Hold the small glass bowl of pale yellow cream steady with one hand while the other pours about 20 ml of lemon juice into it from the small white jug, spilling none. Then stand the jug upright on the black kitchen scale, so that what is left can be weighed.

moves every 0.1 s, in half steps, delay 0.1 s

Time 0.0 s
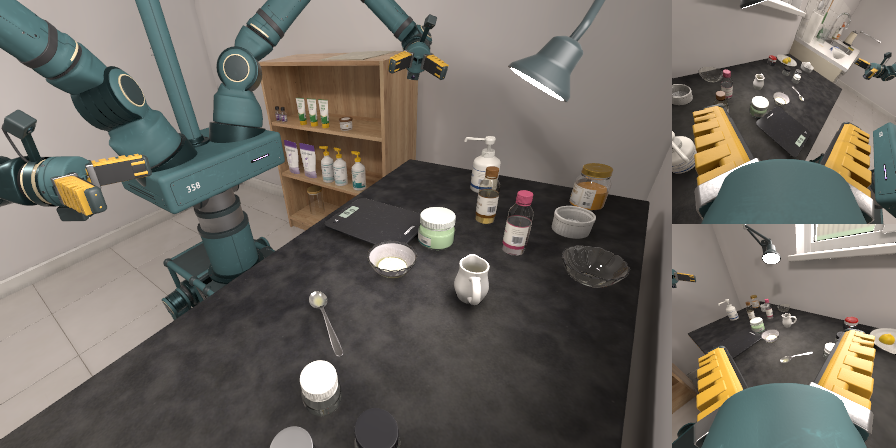C532 R425542360600509503503496400087e358460387 L551534482483526405403480512087e496467539

hold
L500502494
L499506484501498499500
L497514467504496499500
L495522447507494499500
L495530429509492498500
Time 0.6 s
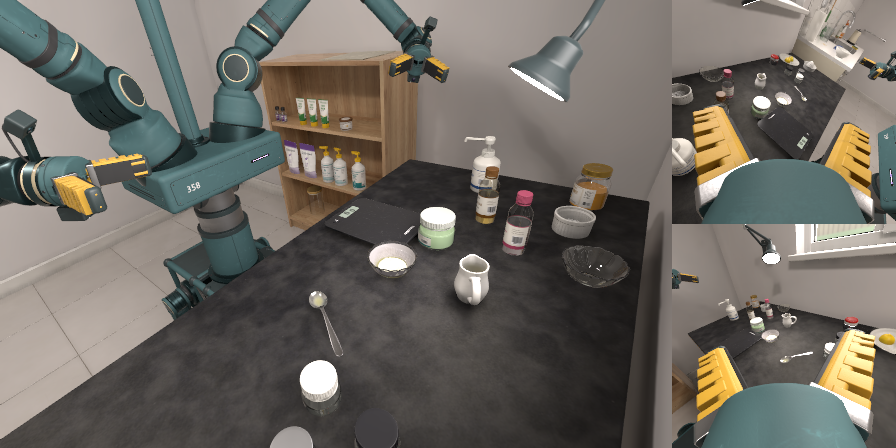C532 R425542360600509502503496400087e358460387 L551538473486529405402480508087e496467536

L494536416511492498500
L492538410513490496500
L492538408513490496500
L493538406513490496500
L495538408513488496500
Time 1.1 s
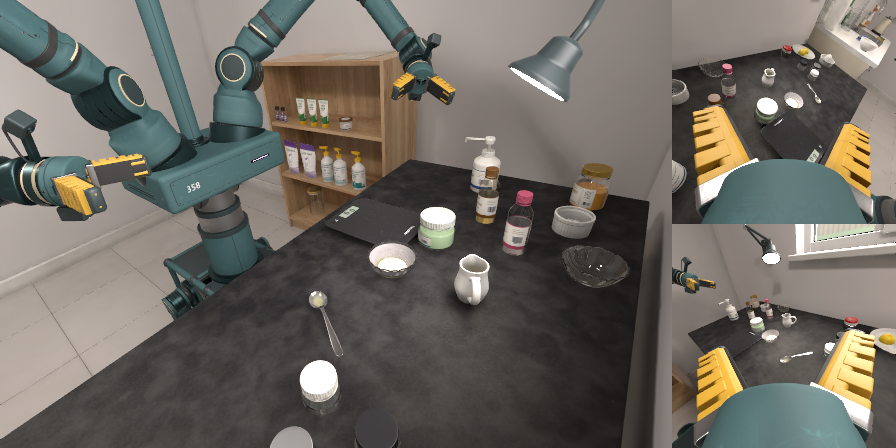C532 R425542360600509502503496400087e358460387 L549547451494539408402482499087e500469527

L493538409513488496500
L492540408513490496500
L495540408513490496500
L495540408513488496500
L495540408513488496500
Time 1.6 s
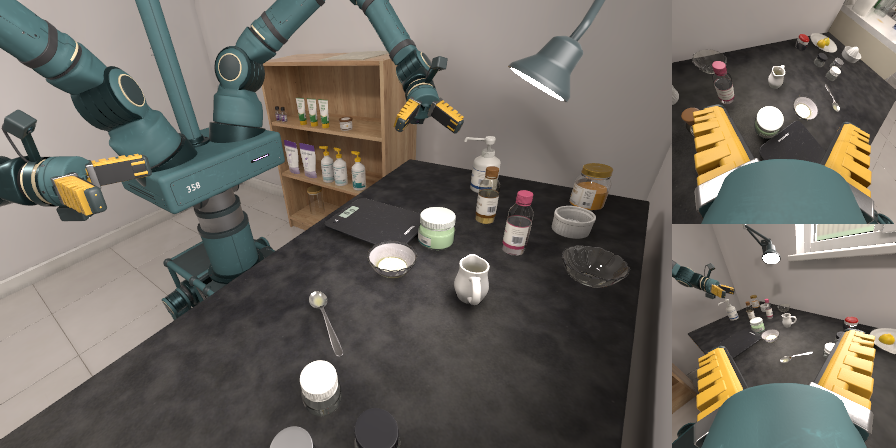C532 R425542360600509502503496400087e358460387 L548558427504549413402486488087e505475513

L493542406513488496500
L496544409513488494500
L497546411514488495500
L497546413513488496500
L499548412513488496500
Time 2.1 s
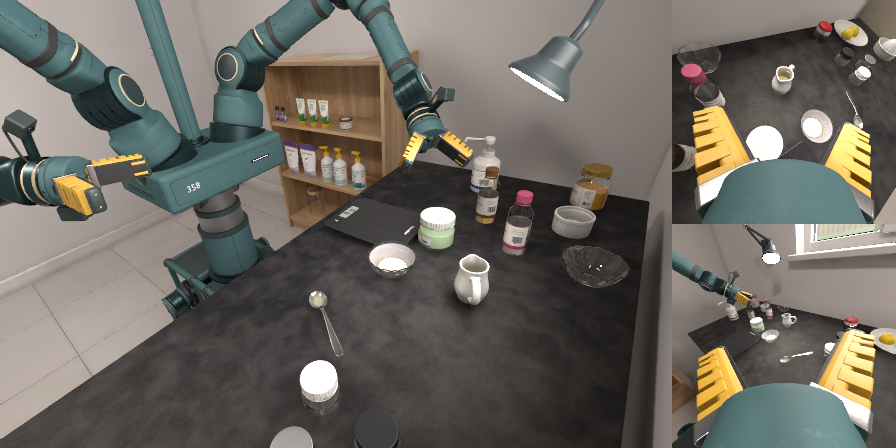C532 R425542360600509502503496400087e358460387 L547570402514559421403491476087e509485496

L500550414514488495500
L501554415514488495500e481544401
L504552424513488496500e467536395
L505544434512490495500e466536409
L507536451509492495500e471532429
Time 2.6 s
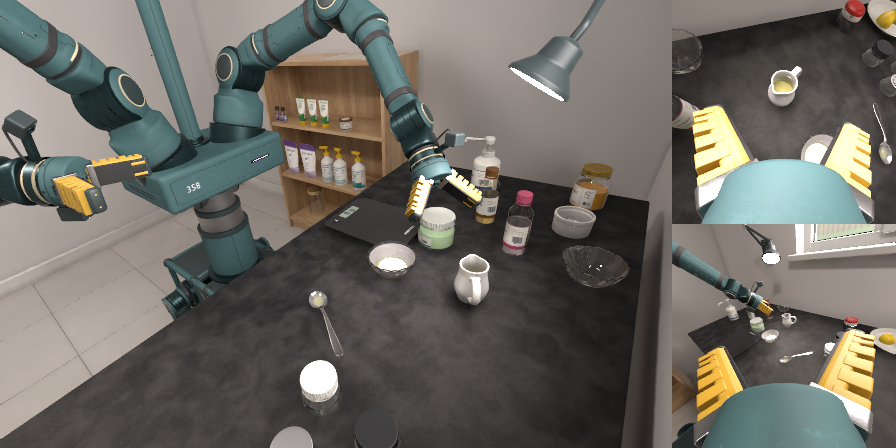C532 R425542360600509502503496400087e358460387 L546584382523568430406498467087e504496472

L507526469506494497500
L506512483
L503502492501498499500
L503500500
hold
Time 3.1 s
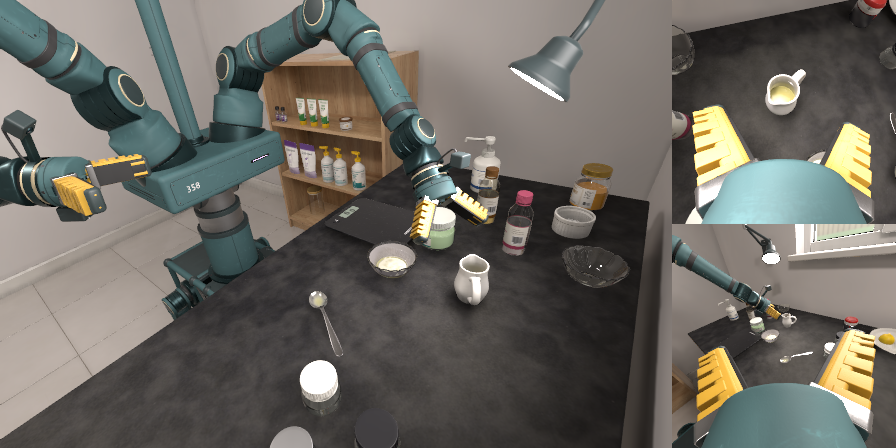C532 R425542360600509502503496400087e358460387 L547588377526570433407500464087e499499464

hold
L501500499
L506508495
L508516488
L511530474
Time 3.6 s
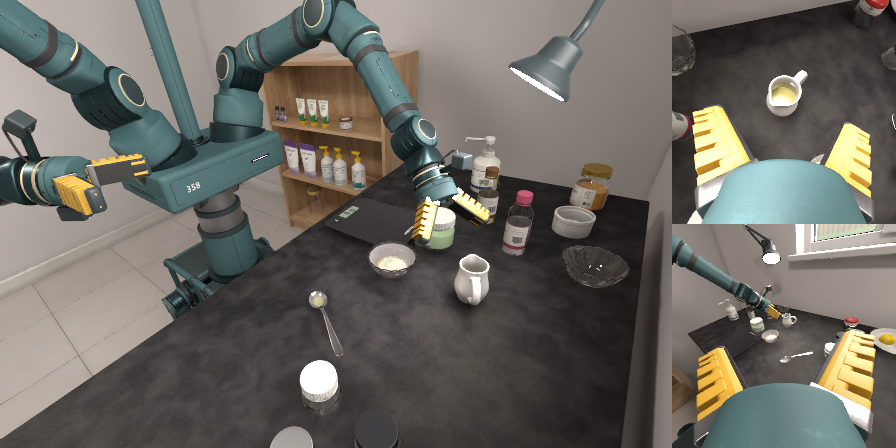C532 R425542360600509502503496400087e358460387 L548589376526570433407500464087e498501462

L517540465
L516542461
L515538462
L511532468
L510526475
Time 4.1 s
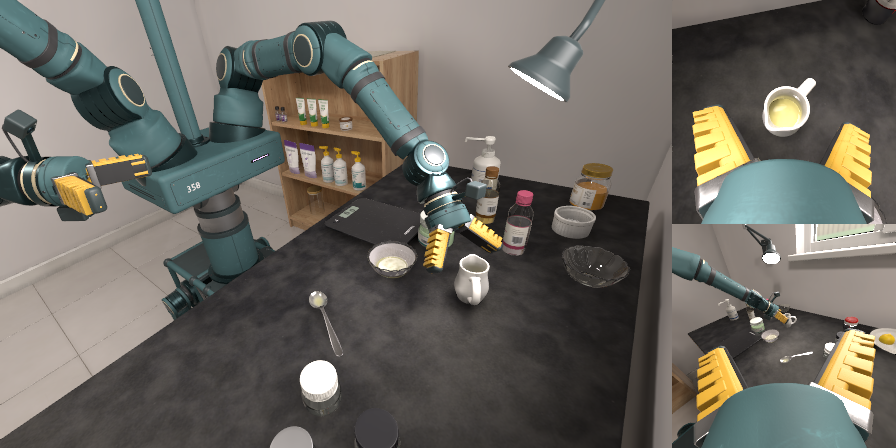C532 R425542360600509502503496400087e358460387 L552599367526570433407500464087e492517450

L508520482
L504514486
L502506493
L500502497
hold
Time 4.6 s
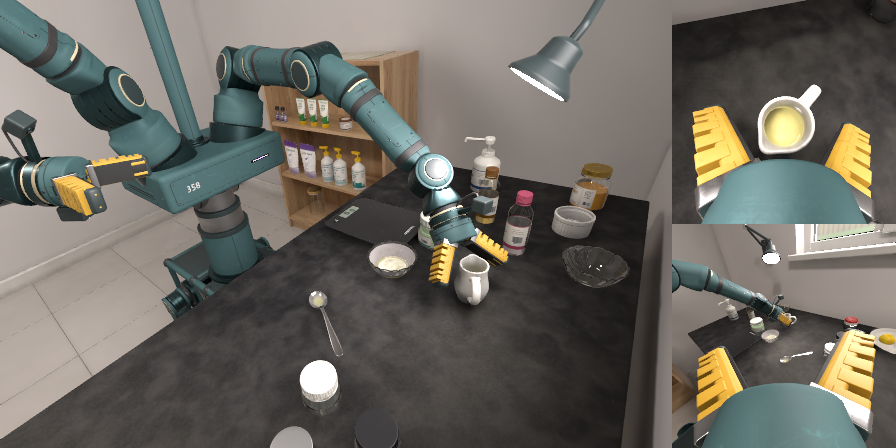C532 R425542360600509502503496400087e358460387 L553602364526570433407500464087e490524448

hold
L500500500500500500460
L500500500500500500460
L500500500500500500460
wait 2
L500500500500500500460
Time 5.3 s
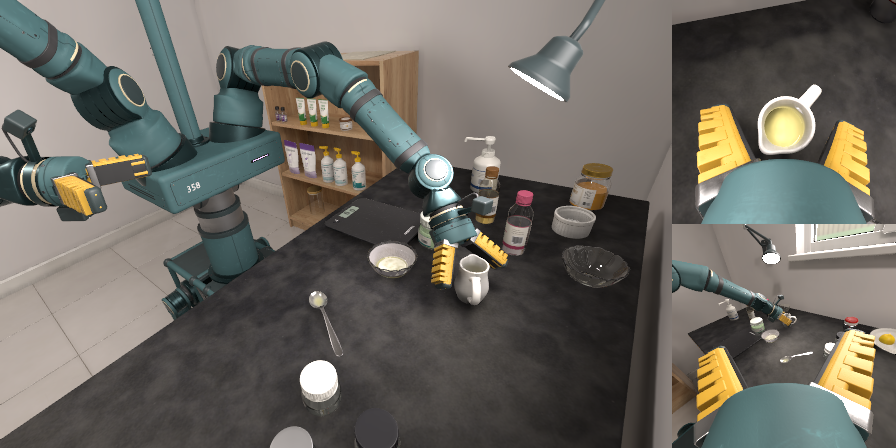C532 R425542360600509502503496400087e358460387 L553603364526570433407500464050e490524448

L500500500500500500460
L500500500500500500490
L500500500500500500490
L500500500500500500490
L501500499500500500490
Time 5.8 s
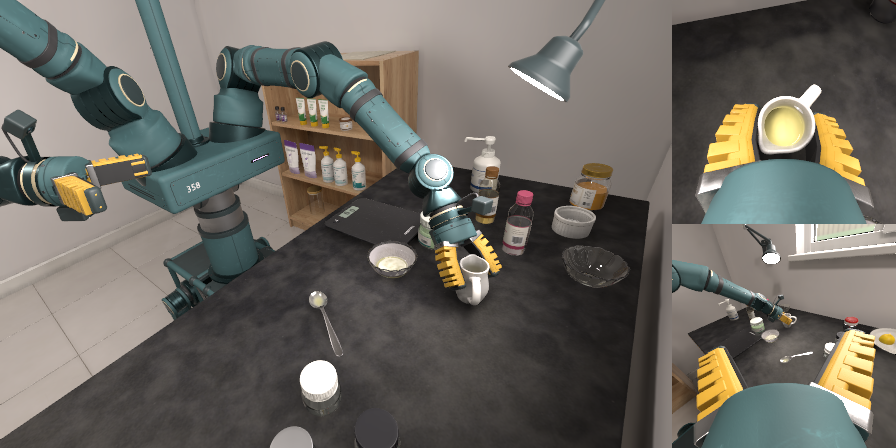C532 R425542360600509502503496400087e358460387 L553602364526570433407500464048e490524448

L501502499500500500490
L500500500500500500490
L500502500500500500490
hold
hold
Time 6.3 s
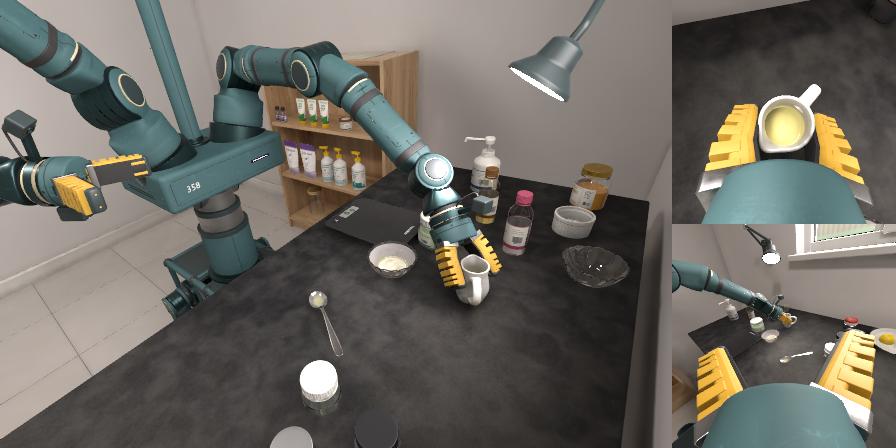C532 R425542360600509502503496400087e358460387 L553602364526570433407500464048e490524448

hold
hold
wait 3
L500492500
L499482499500502500500
L489462497500504500500
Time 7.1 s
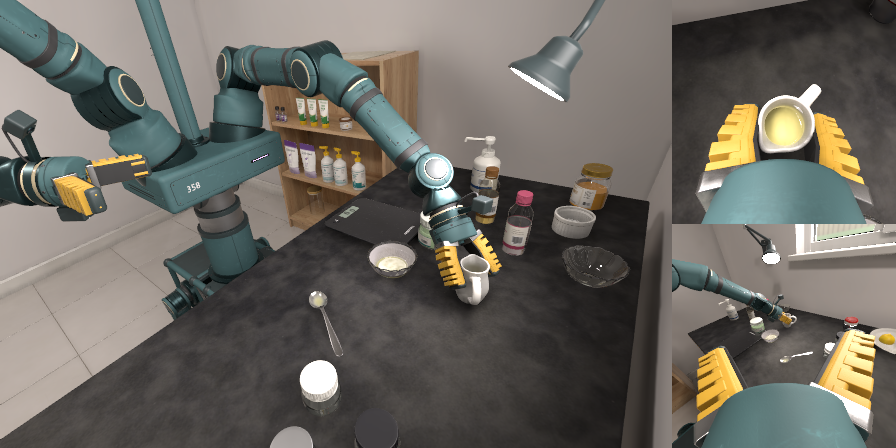C532 R425542360600509502503496400087e358460387 L553601364526570433407500464048e490522448

L473452497500508500500
L444458492500516500500
L417482489500526500500
L400492485500532500500
L399498487499532501500
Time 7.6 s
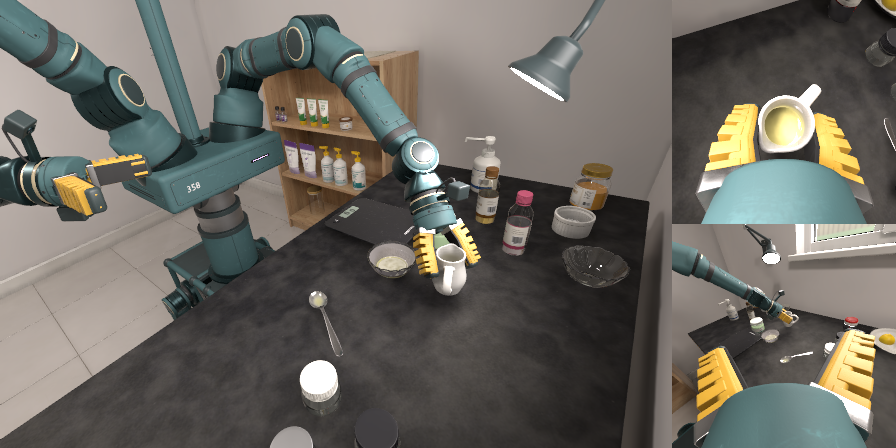C532 R425542360600509502503496400087e358460387 L536594361514570430402501481048e490508450

L396498486499532501500
L393498486500532500500
L397498485500532500500
L396498486501532501500
L397500488501532501500e474486483
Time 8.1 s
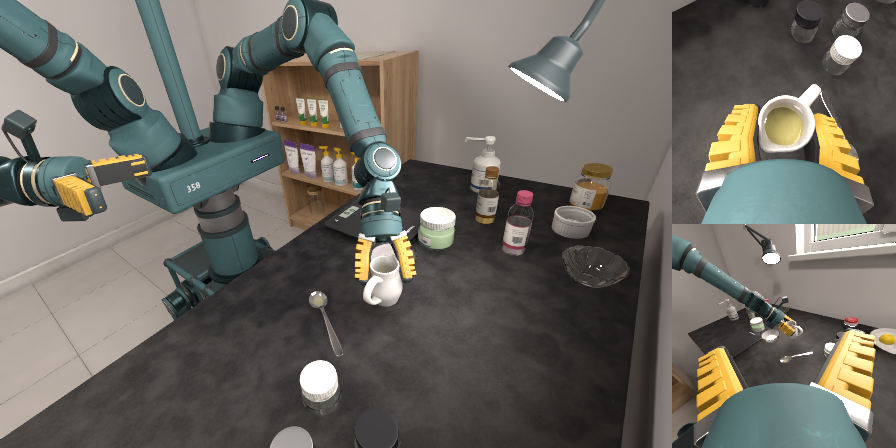C532 R425542360600509502503496400087e358460387 L509594357493570429401500510048e488503450

L396500486500532500500e471490480
L397500485500532500500
L396498486499532501500
L396498486499532501500
L400500488500532500500
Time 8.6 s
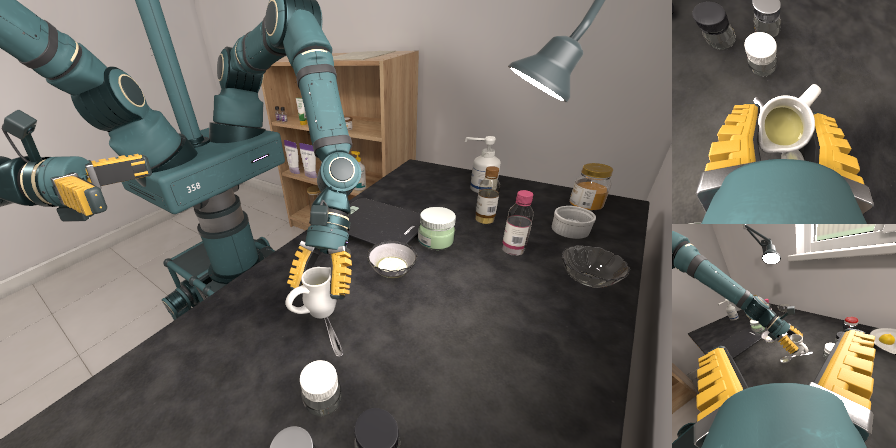C532 R425542360600509502503496400087e358460387 L481594353472569433408500539048e480501445

L406506488501530501500
L417512489500524500500
L445524493500516500500
L472530496500510500500
L492528500
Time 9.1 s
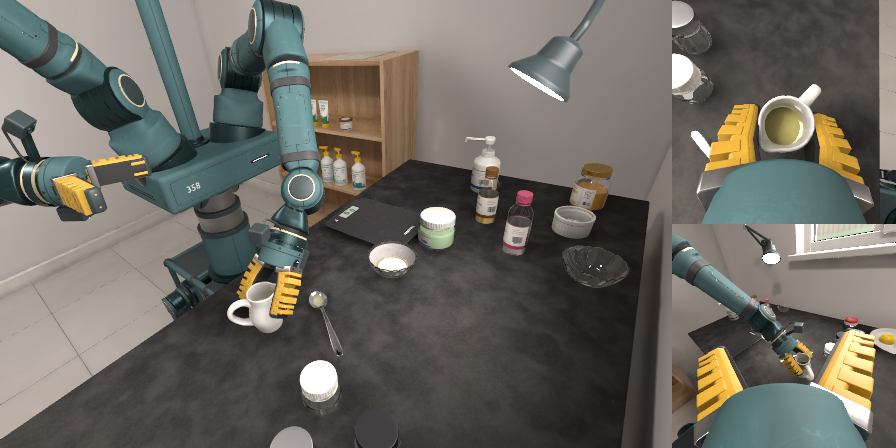C532 R425542360600509502503496400087e358460387 L463599351460570441417500556048e473505439

L497520500
L500512500
L500508500
hold
hold
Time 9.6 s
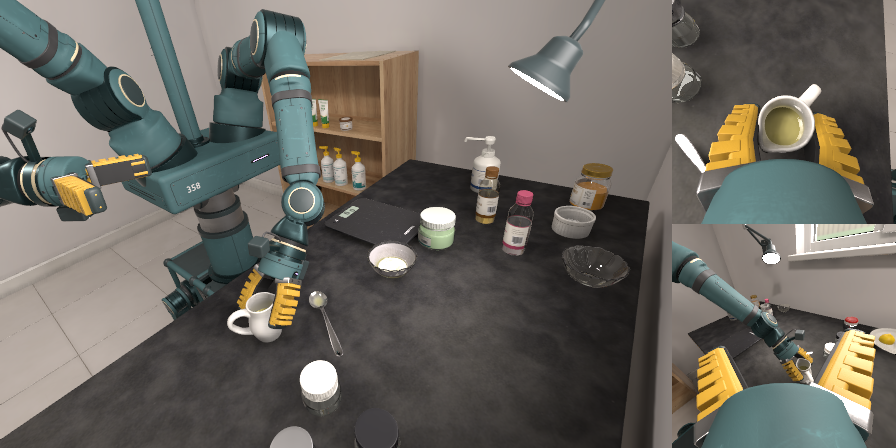C532 R425542360600509502503496400087e358460387 L462602351459570441417500556048e473508438

hold
L500502500500500500529
hold
hold
hold
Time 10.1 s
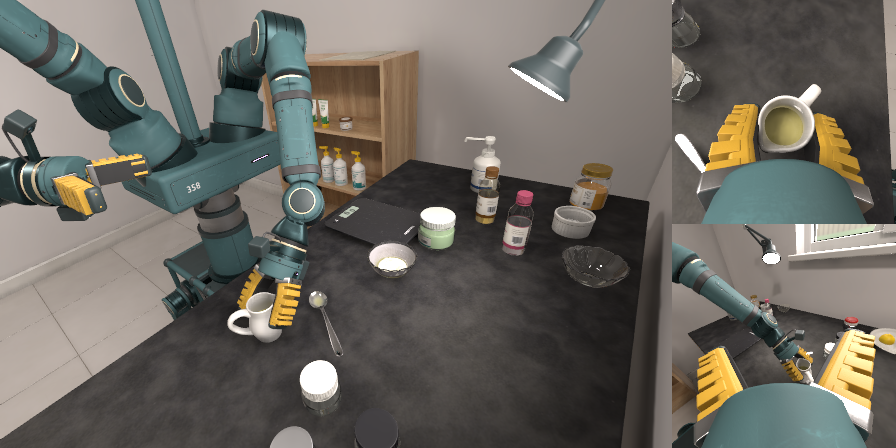C532 R425542360600509502503496400087e358460387 L462602351459569441417500556051e473508438

hold
hold
hold
hold
R503504497500500503500 L504492507
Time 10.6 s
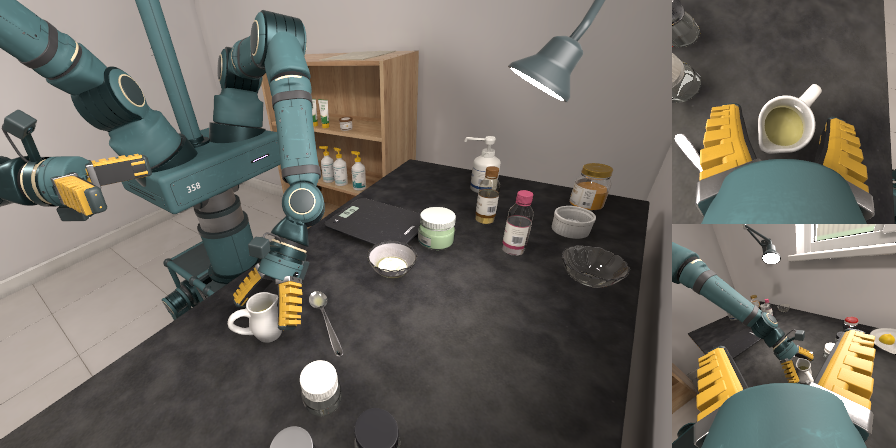C532 R425542360600509502503496400087e358460387 L462603351460570441417500556074e473508438

R506510495498498504500 L509482516
R510520493498496507500 L519468526
R515530489499494511500 L529458538
R521542484499492514500 L543448550497500497500
R527550479498490518500 L552448558496502496500
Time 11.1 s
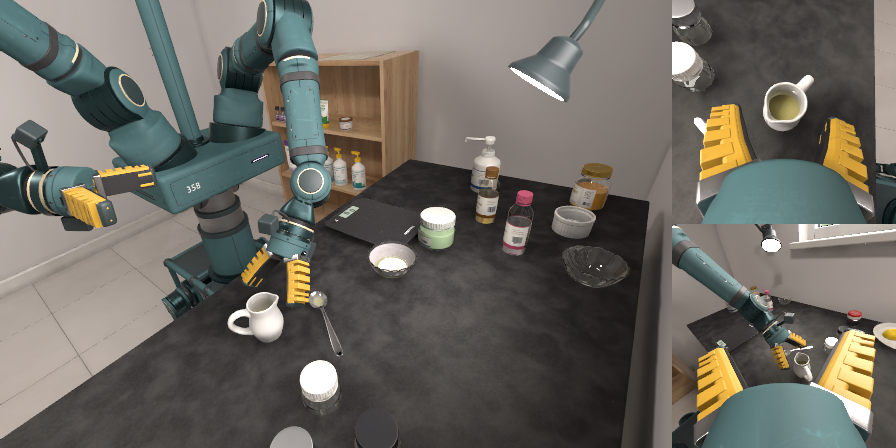C532 R428549357598517507508495400087e361463383 L468593359460569440417502556074e480498446

R529558476498488521500 L561452564493504493500e540446556
R529560476496488522500 L565460565492504491500e541452560
R531562477497488524500 L569466567491504490500e544462563
R532562479497490524500 L572474567491504490500
R532564479496490522500 L573488569489506488500
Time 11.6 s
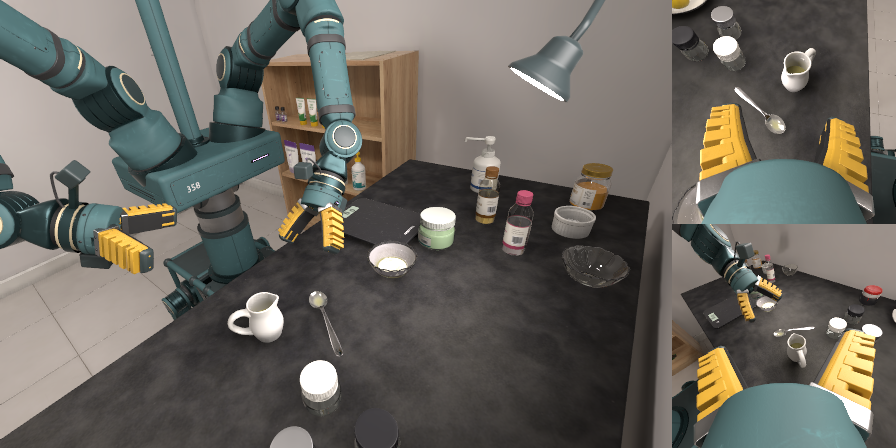C532 R437567351591538518521496402087e369472374 L488583379465568435420515558074e491486462

R532566482496488522500 L573500569489506488500
R533566483497488524500 L572512570491504490500
R535564485498490521500 L570520569491504490500
R532560487496492520500 L569530567491504490500
R530558492498492518500 L569534564491504490500
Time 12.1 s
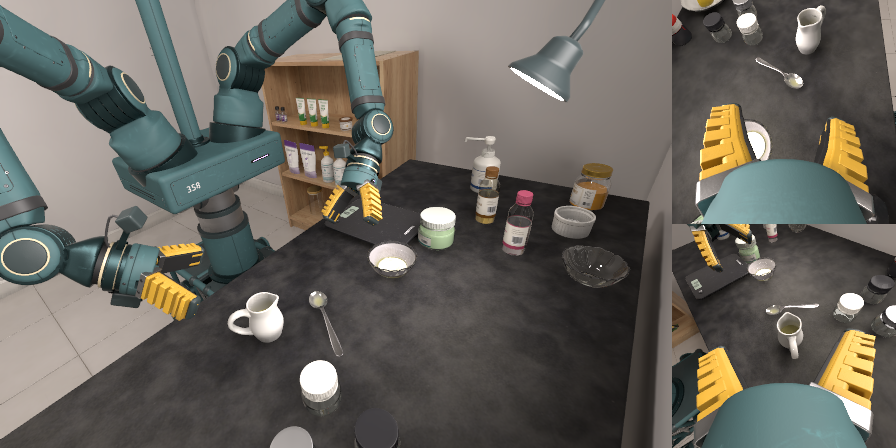C532 R445582347580554525531498405087e381482368 L505586396469565431424527559074e504488479

R526546496498494515500 L560534557489504491500
R518536499497496511500 L549530548490502492500
R513526502498496507500 L534522534495502494500
R508516500 L520514519
L508506509
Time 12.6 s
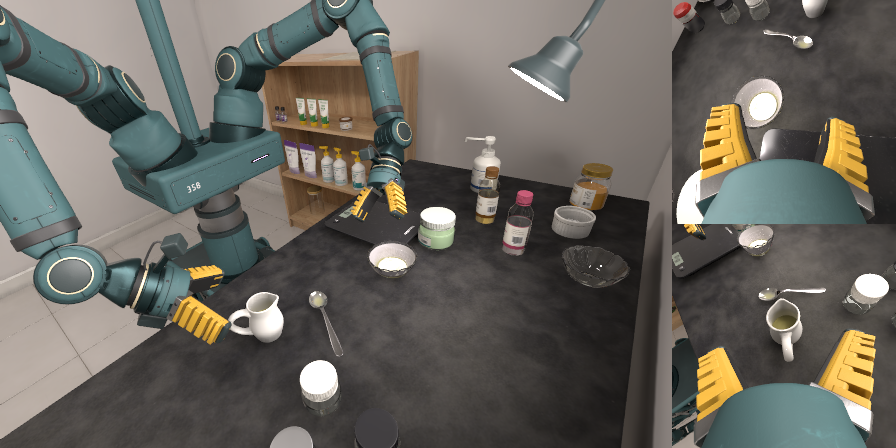C532 R450592346574561528535500406087e388488366 L516594407471563427428536559074e511494488

R501500499499500501500 L503502503
hold
R500500500
R500502500 L499500499500500500460
R504506502 L497504494500500500460
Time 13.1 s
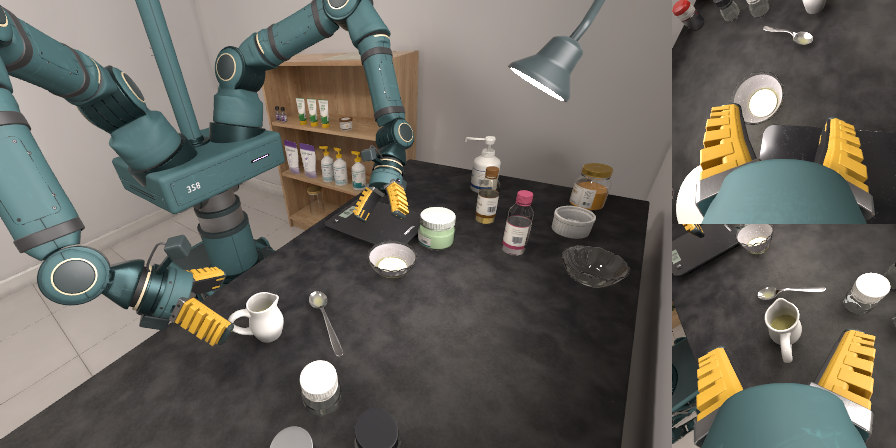C532 R450592346574562528535500406087e389488366 L517594407471563427428535559074e511495488

R513512505 L495510488500500500460
R524522508 L495514483
R535530512 L494514481500500500467
R536530513 L492514483
R532526511500502500500 L492514483
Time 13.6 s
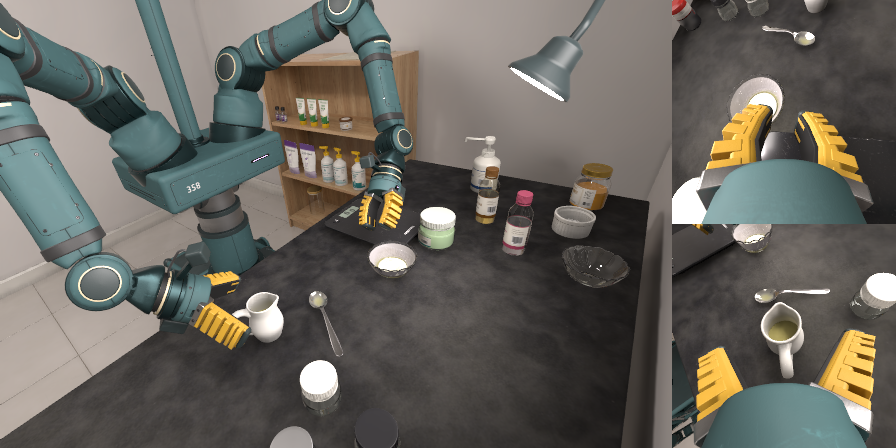C532 R458598349574562528535500406087e393493365 L515597403471563427428535559027e511498485

R528522510 L492516483
R524518508 L494516481
R517514506 L494516481
R511510506 L491516481
R506506503 L491518478
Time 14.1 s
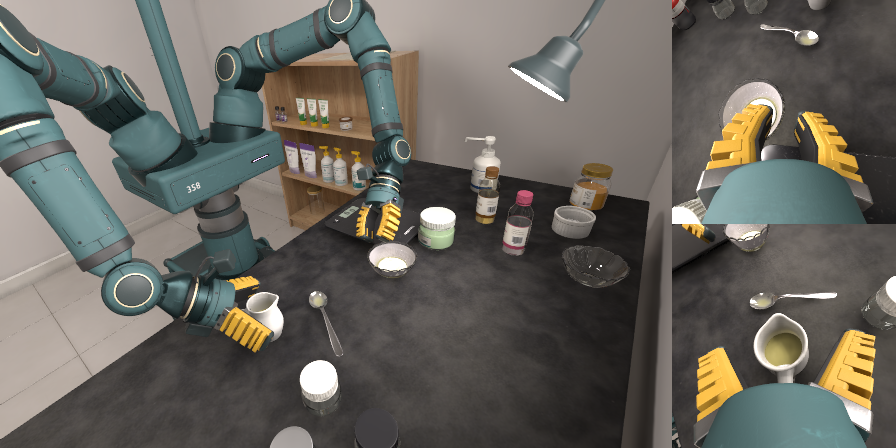C532 R462602351574562527535500406087e396497364 L513601398471563427428535559027e511503481

L490522477
L491518478
L492514483
hold
hold
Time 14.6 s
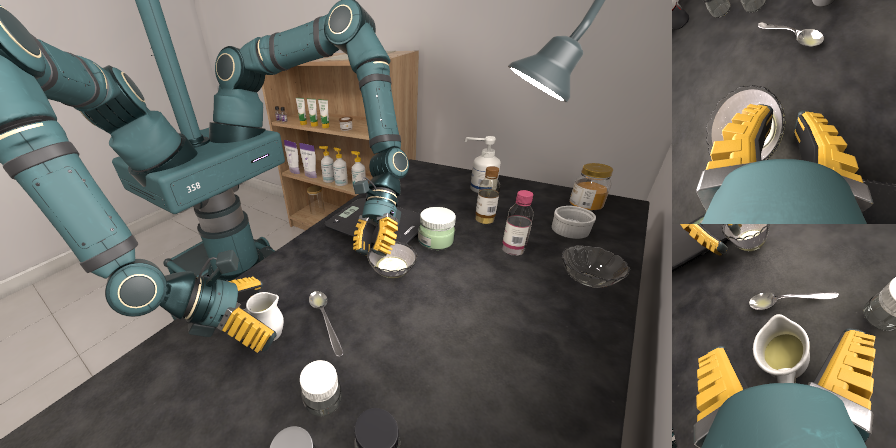C532 R463602351574562527535500406087e396498364 L511605393471563428428535559027e510507477

hold
R500500500500500500460 L500500500500500500473
R500500500500500500460
R500500500500500500460
hold
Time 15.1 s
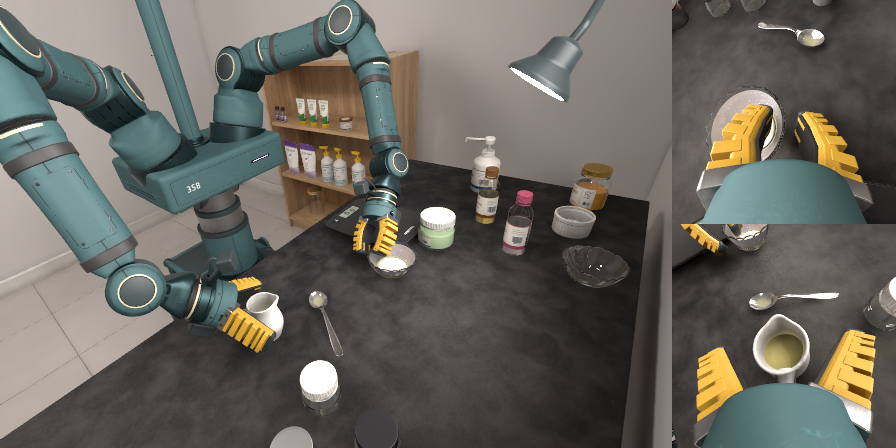C532 R463602351574562527535500406087e396498364 L511605393471563427428535559020e510507478

hold
R500500500500500500460
R501500499500500500460
R501500499500500500490
R500500500500500500490
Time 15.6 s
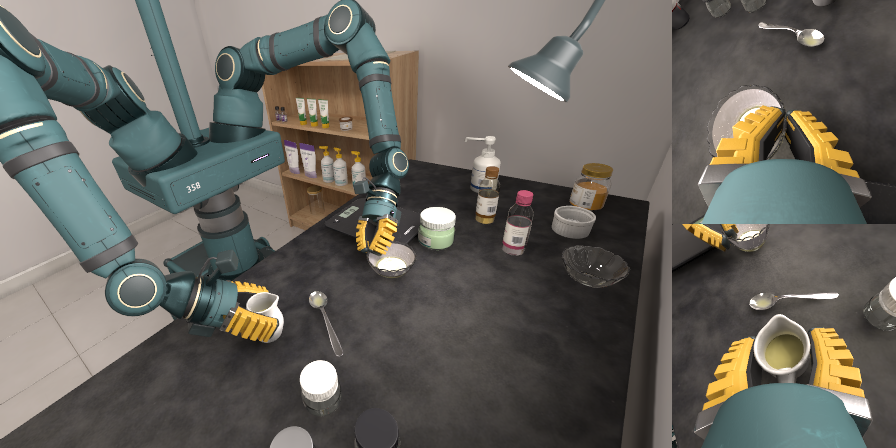C532 R463602351574562527535500406050e396498364 L511605393471563427428536559001e510507478

R500502500500500500490
R503504500500500500490
R503502500500500500490
R503502500500500500490
R503502500500500500490
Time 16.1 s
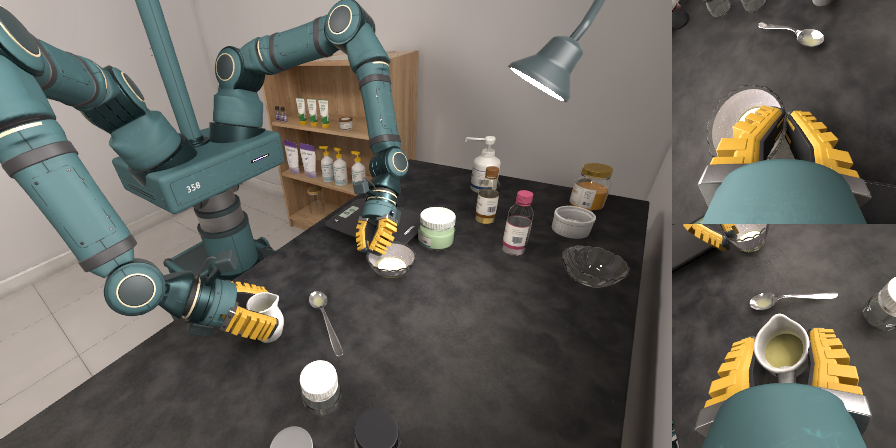C532 R463602351574562527535500406048e396498364 L511605393471563427428536559001e510507478

R501502501500500500490
R501502501500500500490
hold
hold
hold
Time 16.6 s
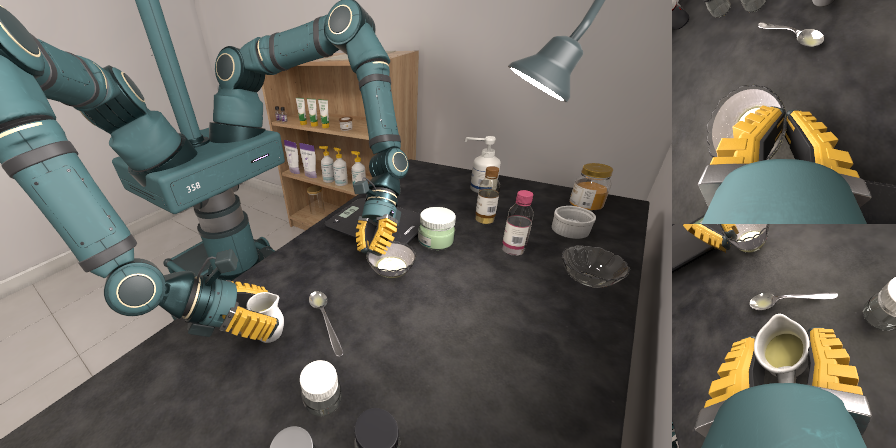C532 R463602351574562527535500406048e396498364 L511605393471563427428536559001e510507478

hold
hold
R503494500
R503482500
R504458502500498500500
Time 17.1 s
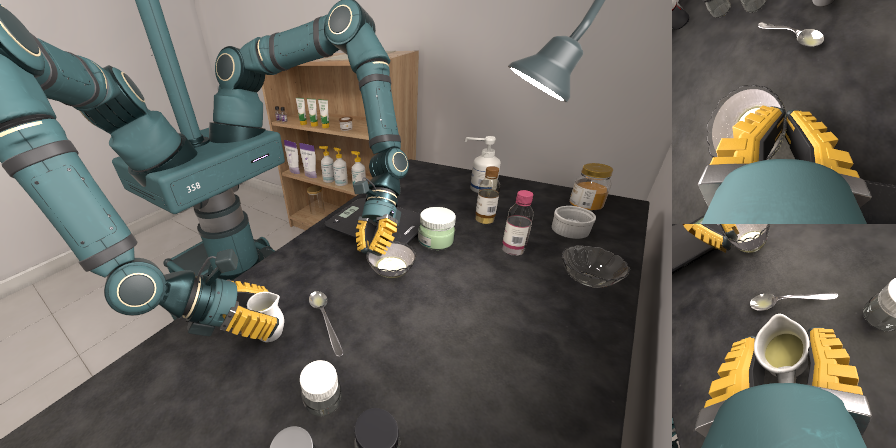C532 R463601351574562527535500406048e396496364 L511605393471563427428536559001e510507478

R511440503499496501500
R536438510495488507500
R564448520494478511500
R584468527492472512500
R589488530491468514500
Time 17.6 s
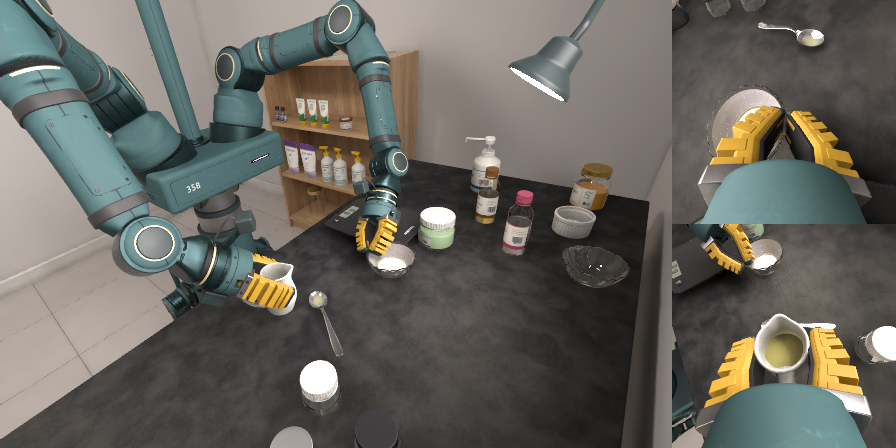C532 R475588355565567535548499412048e406487372 L511605393471563427428536559001e510507478

R593498531489468512500
R592500530488470514500
R591500531489470515500
R588500531488470516500
R572504529482478519500
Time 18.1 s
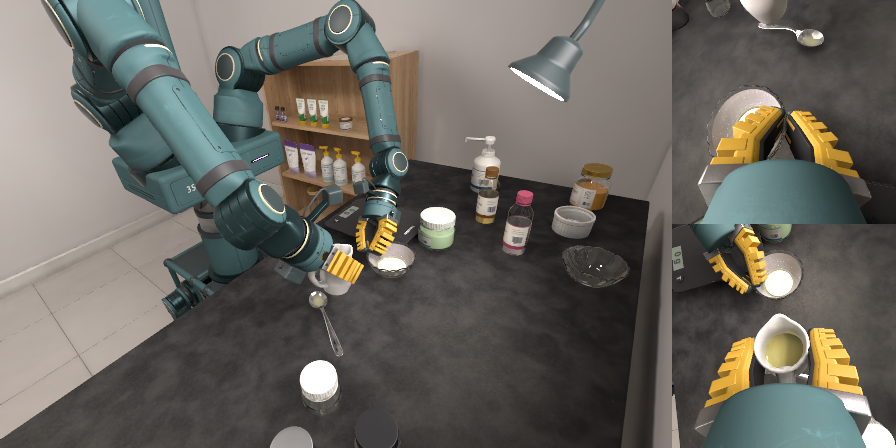C532 R499588364543579544572499430048e429494383 L511605393471563427428536559001e510507478

R555506528476486521500
R542508529475492523500
R534508526473496524500
R528508525471498524500
R523508525472498523500
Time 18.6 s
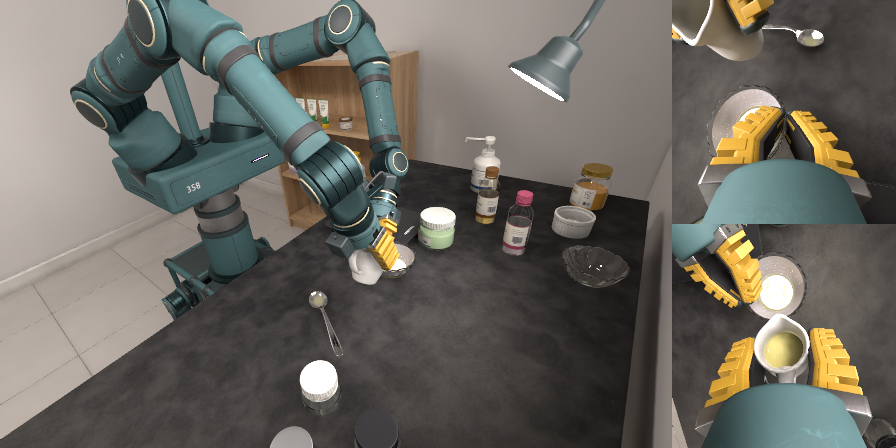C532 R511591372519595524577500437048e445495400 L511605393471562427428536559001e510507478

R519506521475500520500
R515506516478500517500
R509504510484500512500
R505502506491500508500
R503500503
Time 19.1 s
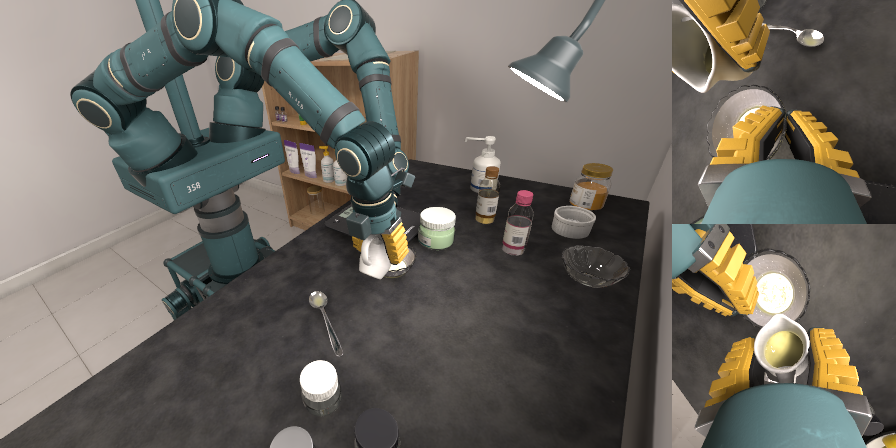C532 R514592375508599510577500437048e452498412 L511605393471562427428536559001e510507478

hold
hold
hold
hold
hold
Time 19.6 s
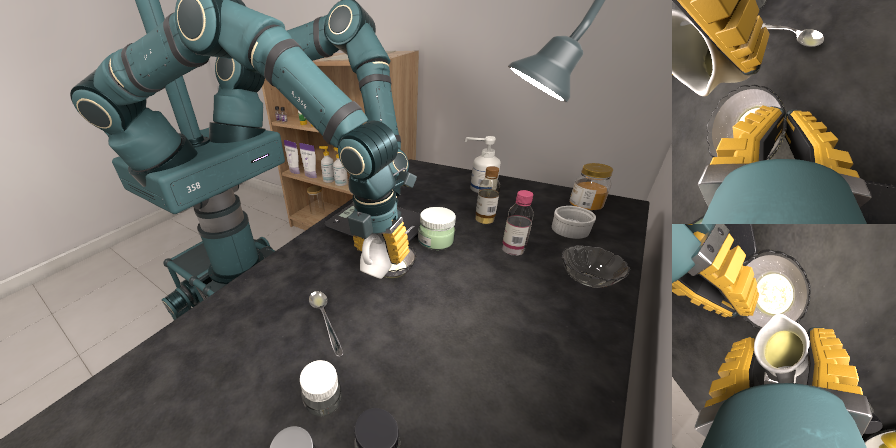C532 R514592375508599510577500437048e453498412 L511605393471562427428536559001e510507478

hold
hold
hold
hold
R500500500496500504500
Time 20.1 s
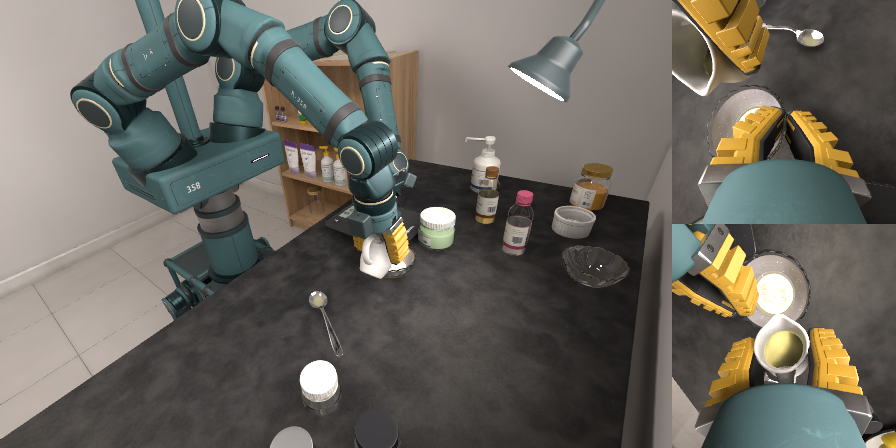C532 R514592375507599509577500437048e452498412 L511605393471562427428536559001e510507478

R500502500490500507500
R501504501487500509500
R500502500487500512500
R500502500485500513500
R501504501482500513500
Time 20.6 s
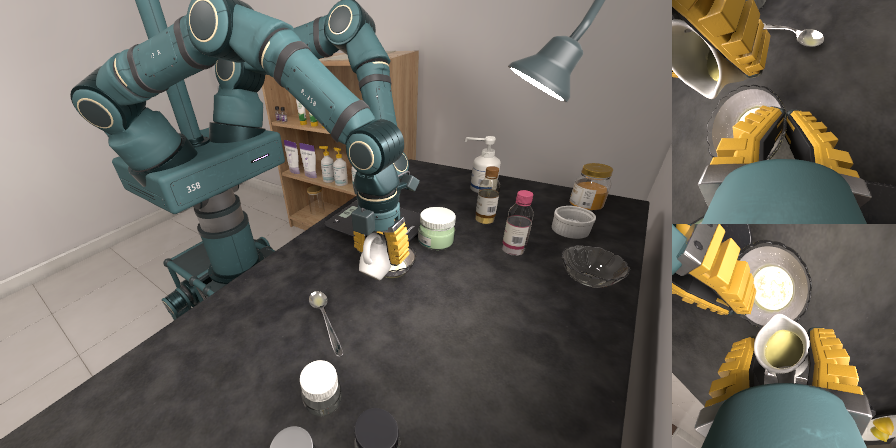C532 R514593375499600499577500437048e456501418 L511605393471563427428536559001e510507478

R503504503482500513500
R503502503484500515500
R501500501484500515500
R501500501482500513500
R501502501482500513500
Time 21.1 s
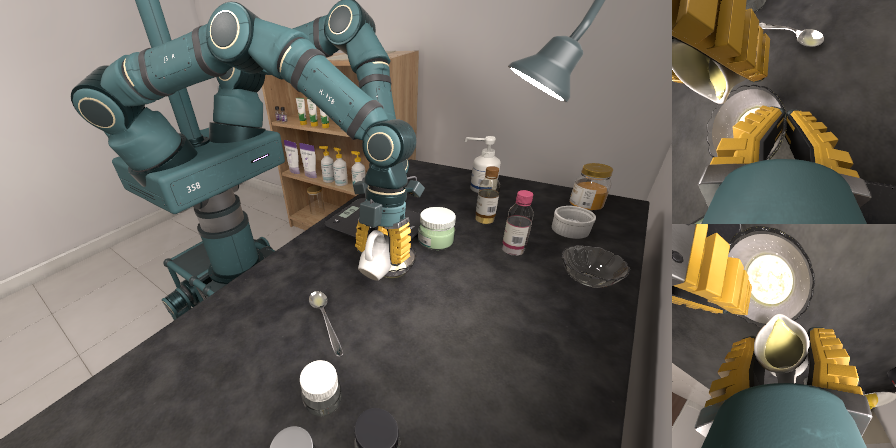C532 R514594376486598483577500437048e460506427 L511605393471562427428536559001e510507478

R503500503484500512500
R501498501487500512500
R501496501491500508500
R500498500494500505500
hold
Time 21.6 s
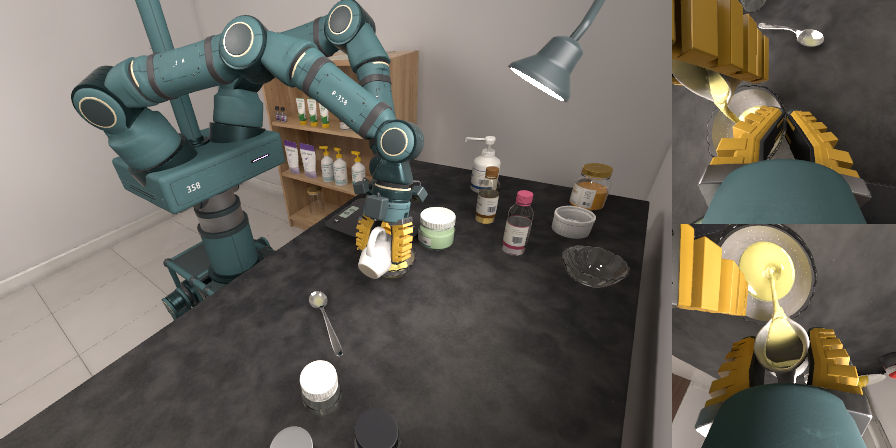C532 R514594376478594473577500437048e462511431 L511605393471562427428536559001e510507478

hold
hold
hold
hold
hold
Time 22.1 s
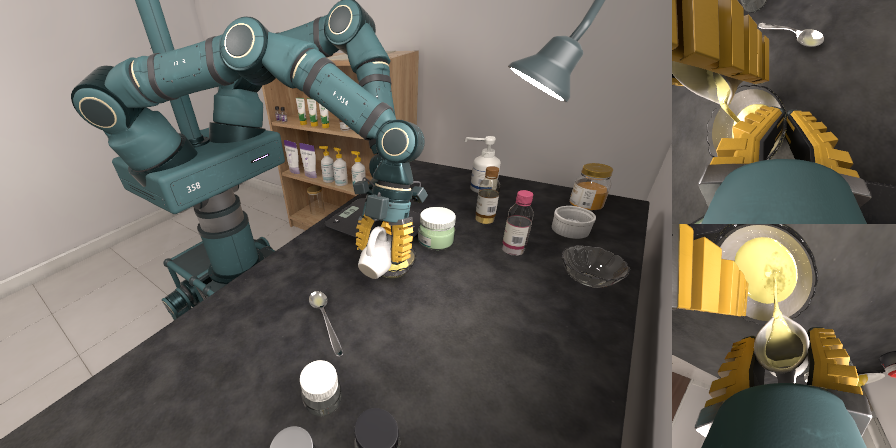C532 R514594376478594473578500437048e462511431 L511605393471562427428536559001e510507478

hold
hold
hold
hold
hold
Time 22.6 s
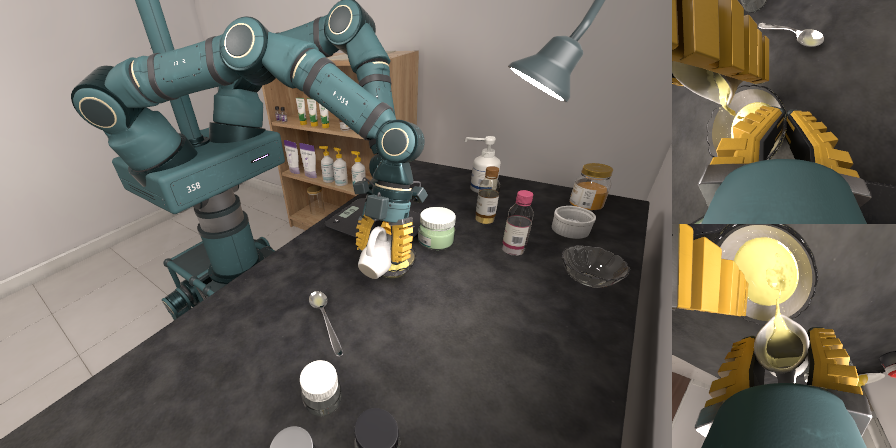C532 R514594376478594473578500437048e462511431 L511605393471562427428536559001e510507478

R500500500504500496500
R499500499509500492500
R497498497515500487500
R499496499522500483500
R499496499525500480500
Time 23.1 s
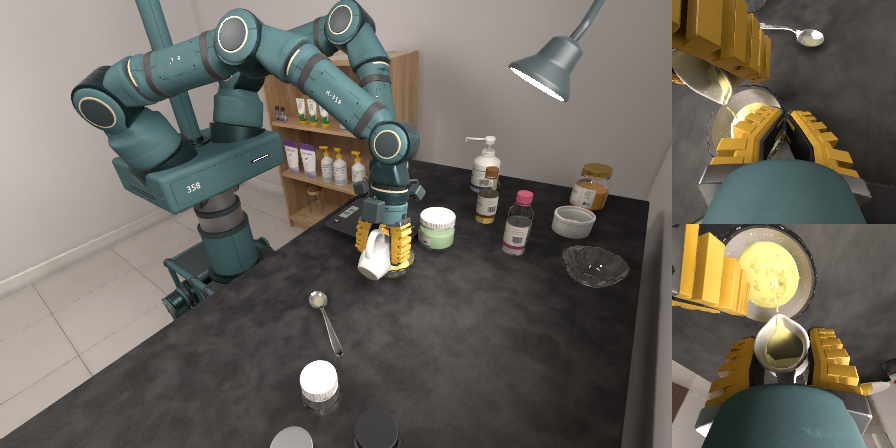C532 R514594376487598484577500437048e460506426 L511605393471562427428536559001e510507478

R499494496525500480500
R497492497524500481500
R497490497524500481500
R499490499525500480500
R500488497525500480500
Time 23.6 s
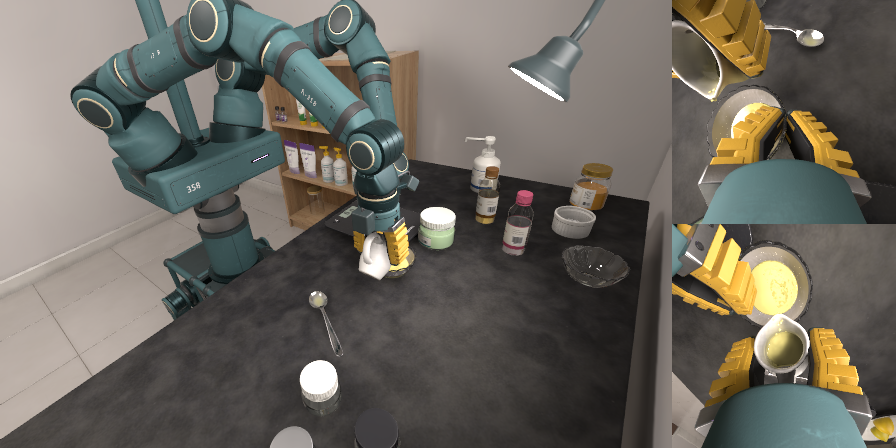C532 R514593375505600506577500437048e453499414 L511605393471562427428536559001e510507478

R497486497524500479500
R497486497522500480500e475486458
R497488497519500485500
R499492499513500491500
R499496499506500495500
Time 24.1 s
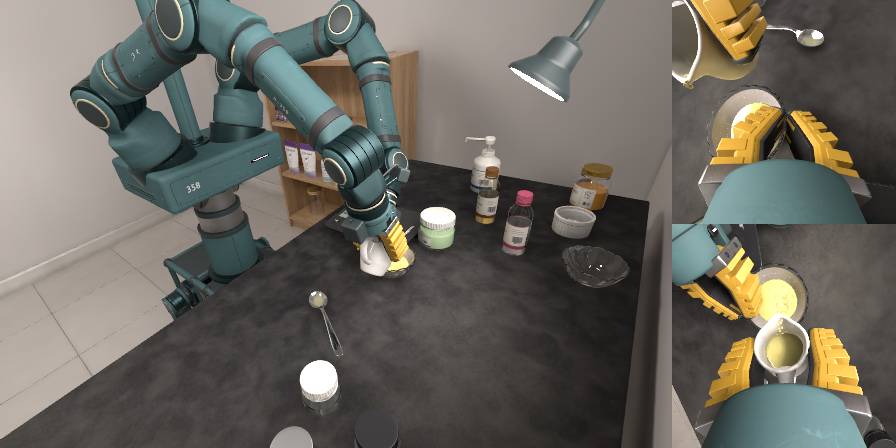C532 R513590375520595525577500437048e447495404 L511605393471562427428536559001e510507478

hold
L500502500
hold
hold
R497498497501500499500 L500502500500500500519
